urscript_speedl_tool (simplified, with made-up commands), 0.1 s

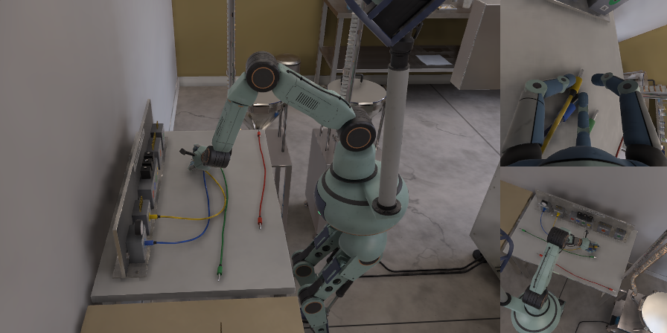R -191 980 1474, -38 54 75, 64 -43 63, 29, tips 0 -23 146, 19 11 147, -20 11 147. Base. Camera 1856, 1 57 82, 100 -2 0

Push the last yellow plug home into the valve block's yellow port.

speedl(in_tool([0.000, 0.000, 0.000, 0.00, 0.00, 0.00]), a=5)
rq_move(227)
set_thumb([0.000, 0.070, 0.000])
set_index([-0.030, -0.020, 0.000])
set_middle([0.152, 0.019, -0.009])
set_base([0.000, 0.000, 0.00])
